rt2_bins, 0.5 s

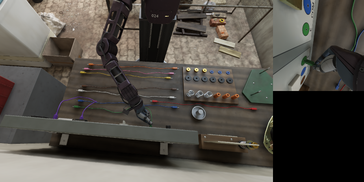R 661 -19 63, 57 79 -21, 0 -26 -97, 0, tips 12 32 105, 14 47 106, 5 36 62, -8 34 56, -18 33 50. Base. Camera 750 -63 739, -36 -6 -93, -9 100 -3

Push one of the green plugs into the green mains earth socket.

0 138 127 130 128 128 128 255 129 132 126 128 124 127 128 128 124 128 128 125 128 128 127 128 128 128
